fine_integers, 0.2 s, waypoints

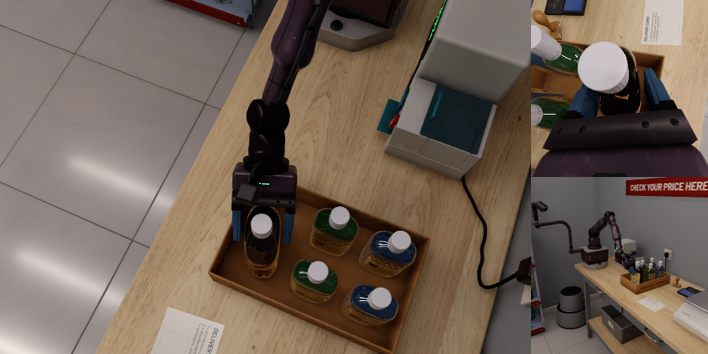R 573 41 133, 74 26 -62, 34 -94 1, 66. Camera 750 132 897, -32 -15 -94, -40 92 -1
57253,4076,13271,-26603,-4664,-12977,6623

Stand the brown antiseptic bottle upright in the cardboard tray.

57184,4062,13189,-26611,-4660,-12955,6653
